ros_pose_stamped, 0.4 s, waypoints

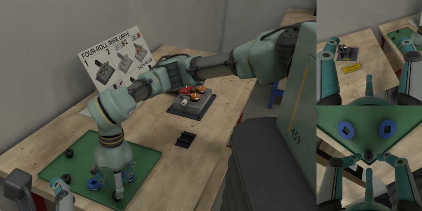R 453 -180 58, 0 0 -100, -99 16 0, 42, tips 0 -29 147, 25 14 146, -25 14 147. L 503 147 304, 69 -55 -47, -42 -84 35, 142, tips 0 82 147, 71 -41 147, -71 -41 147. Base. Camera 319 345 624, 4 -86 -51, -100 -5 0
right_pose: {position: {x: 0.4532, y: -0.1804, z: 0.0576}, orientation: {x: 0.647, y: -0.762, z: 0.000, w: 0.001}}
right_gripper: {position: 0.0420}
right_thumb: {thumb_x: 0.0000, thumb_y: -0.0294, thumb_z: 0.1468}
right_index: {index_x: 0.0248, index_y: 0.0144, index_z: 0.1464}
right_middle: {middle_x: -0.0251, middle_y: 0.0142, middle_z: 0.1466}
left_pose: {position: {x: 0.5033, y: 0.1466, z: 0.3043}, orientation: {x: 0.851, y: -0.112, z: 0.442, w: 0.263}}
left_gripper: {position: 0.1421}
left_thumb: {thumb_x: 0.0000, thumb_y: 0.0820, thumb_z: 0.1466}
left_index: {index_x: 0.0711, index_y: -0.0410, index_z: 0.1465}
left_middle: {middle_x: -0.0711, middle_y: -0.0410, middle_z: 0.1465}
base: {forward: 0.0000, left: 0.0000, turn_left: 0.000}

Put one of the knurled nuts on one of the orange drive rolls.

right_pose: {position: {x: 0.4545, y: -0.1838, z: 0.0324}, orientation: {x: 0.644, y: -0.765, z: 0.000, w: 0.001}}
right_thumb: {thumb_x: 0.0000, thumb_y: -0.0301, thumb_z: 0.1460}
right_index: {index_x: 0.0252, index_y: 0.0145, index_z: 0.1465}
right_middle: {middle_x: -0.0255, middle_y: 0.0143, middle_z: 0.1467}
left_pose: {position: {x: 0.5032, y: 0.1463, z: 0.3044}, orientation: {x: 0.851, y: -0.112, z: 0.442, w: 0.262}}
base: {forward: -0.0001, left: -0.0001, turn_left: 0.000}
